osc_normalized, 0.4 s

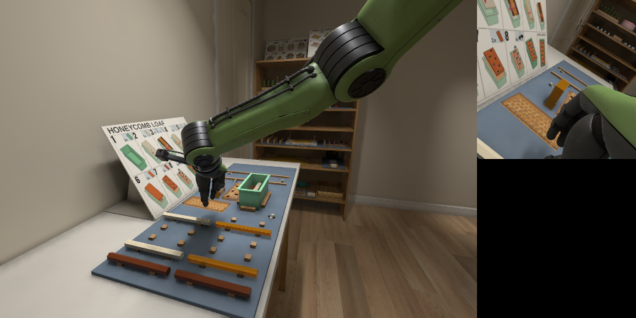R 280 -684 80, 0 -20 -98, -55 -82 16, 19, tips 15 30 125, 24 64 126, 6 64 125, -10 41 66. Base. Camera 422 -135 330, -38 -89 -25, -92 39 -1

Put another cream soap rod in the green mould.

[0.082, 0.107, -0.015, 0.031, -0.053, -0.157, 0.59, 0.000, 0.000, 0.000, 0.000, 0.000, 0.000, 0.000, 0.000, 0.000, 0.000, 0.000, 0.000, 0.000, 0.000, 0.000]
